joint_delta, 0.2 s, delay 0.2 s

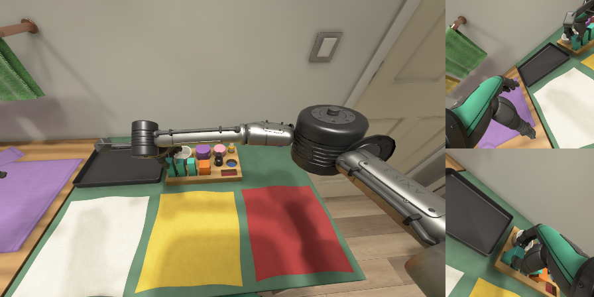R joints 91 1 -95 84 43 -82 88, 518 137 875, 4 -1 -100, 100 1 4, 20, tips 16 29 124, 24 64 125, 6 64 125, -10 43 56, -22 42 51. L joints 107 125 -83 136 89 -67 11, 330 432 1010, -1 1 -100, -100 0 1, 96, tips 15 12 123, 21 -106 124, 4 -106 125, -13 -107 122, -28 -104 102. Torso joints 228. Base. Head -5 36. Camera 149 -7 1282, 71 -7 -70, -9 -100 1

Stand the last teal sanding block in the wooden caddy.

R492500494497492506504485t502518494i499492497m500491496r500500500l500500500 E500500
